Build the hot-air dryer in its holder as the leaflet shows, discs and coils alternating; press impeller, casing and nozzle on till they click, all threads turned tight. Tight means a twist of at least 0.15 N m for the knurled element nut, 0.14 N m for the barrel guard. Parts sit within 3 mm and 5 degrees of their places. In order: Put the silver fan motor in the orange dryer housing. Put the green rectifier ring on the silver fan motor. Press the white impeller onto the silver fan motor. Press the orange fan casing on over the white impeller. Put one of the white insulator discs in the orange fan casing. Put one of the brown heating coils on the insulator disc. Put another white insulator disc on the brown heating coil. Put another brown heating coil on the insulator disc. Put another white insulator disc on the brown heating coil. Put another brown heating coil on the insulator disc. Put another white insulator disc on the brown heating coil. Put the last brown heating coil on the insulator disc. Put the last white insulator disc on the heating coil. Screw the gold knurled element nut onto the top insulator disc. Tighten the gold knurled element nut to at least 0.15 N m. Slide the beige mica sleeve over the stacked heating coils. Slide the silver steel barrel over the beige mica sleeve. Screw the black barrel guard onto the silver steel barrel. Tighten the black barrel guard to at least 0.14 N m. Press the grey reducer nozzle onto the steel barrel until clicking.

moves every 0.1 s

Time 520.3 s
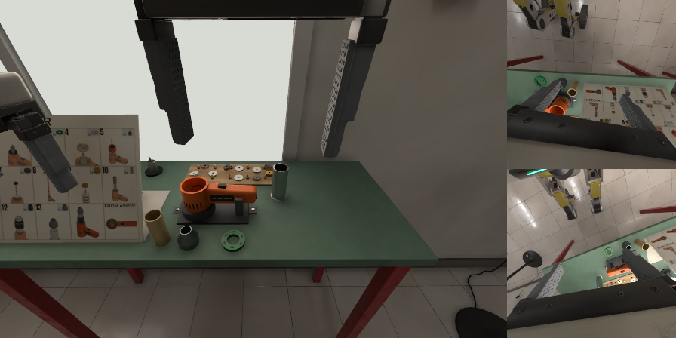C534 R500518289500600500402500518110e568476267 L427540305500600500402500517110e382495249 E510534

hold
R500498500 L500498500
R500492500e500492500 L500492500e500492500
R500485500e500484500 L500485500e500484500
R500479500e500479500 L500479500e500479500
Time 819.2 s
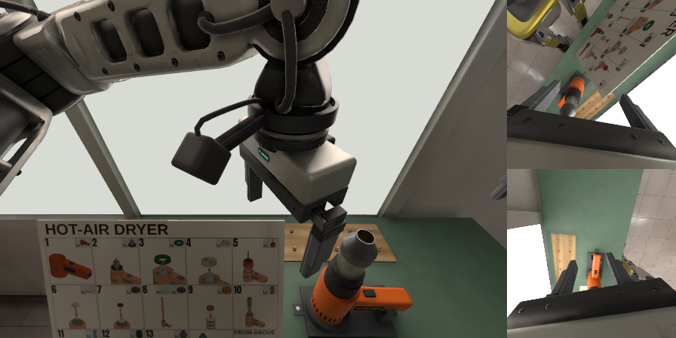C537 R604560302500600500529500404054e627524237 L508553291500600500453500588110e440511312 E509537

hold
hold
hold
hold
hold
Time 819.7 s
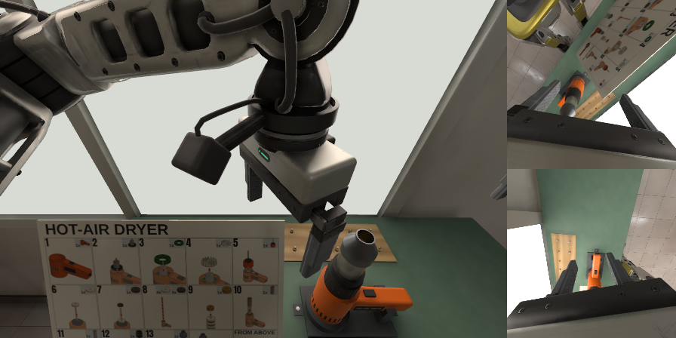C537 R604560302500600500529500404054e628524237 L508553291500600500453500588110e440511312 E509537

done
